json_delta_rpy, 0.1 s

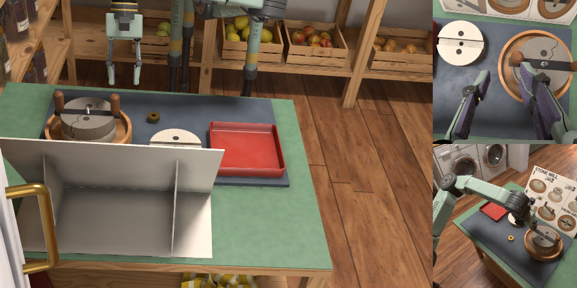R 724 -149 178, 44 11 -89, 27 -96 2, 45. Camera 1773 158 886, -77 -5 -64, -14 99 10

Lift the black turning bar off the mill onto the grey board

{"arm": {"position": {"x": 3.9, "y": -4.9, "z": 0.5}, "rotation": {"roll": 0.5, "pitch": -0.8, "yaw": -1.2}}}
